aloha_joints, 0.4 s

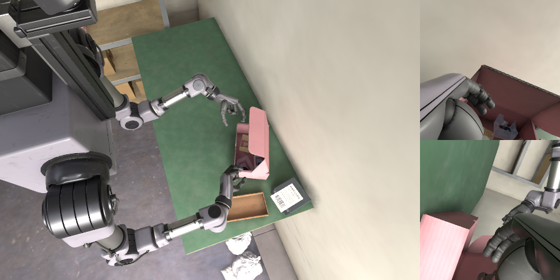R joints -14 8 104 88 -48 -157, 452 -132 132, 94 21 -27, -18 97 14, 25, tips 15 29 123, 22 69 125, 5 69 126, -12 42 60, -27 38 55. L joints 2 -3 108 42 -69 21, 494 86 203, -3 -82 -56, -100 -1 8, 60, tips 15 -9 124, 24 -84 126, 5 -84 126, -11 -40 66, -27 -38 59. Torso joints 634. Base. Camera 267 -379 1057, 10 43 -90, 95 -30 -3
[0.032, -0.049, 1.888, 0.736, -1.204, 0.370, 0.63, 0.015, -0.009, 0.124, 0.024, -0.084, 0.126, 0.005, -0.084, 0.126, -0.011, -0.040, 0.066, -0.027, -0.038, 0.059, -0.251, 0.145, 1.819, 1.537, -0.840, -2.748, 0.26, 0.015, 0.029, 0.123, 0.022, 0.069, 0.125, 0.005, 0.069, 0.126, -0.012, 0.042, 0.060, -0.027, 0.038, 0.055, 0.634, 0.000, 0.000, 0.000]

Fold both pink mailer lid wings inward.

[0.031, -0.049, 1.889, 0.735, -1.204, 0.370, 0.63, 0.015, -0.009, 0.124, 0.024, -0.084, 0.126, 0.005, -0.085, 0.126, -0.011, -0.040, 0.066, -0.027, -0.038, 0.059, -0.321, 0.183, 1.920, 1.453, -0.689, -2.231, 0.60, 0.015, 0.008, 0.124, 0.024, 0.084, 0.125, 0.005, 0.083, 0.125, -0.012, 0.040, 0.066, -0.027, 0.038, 0.059, 0.634, 0.000, 0.000, 0.000]
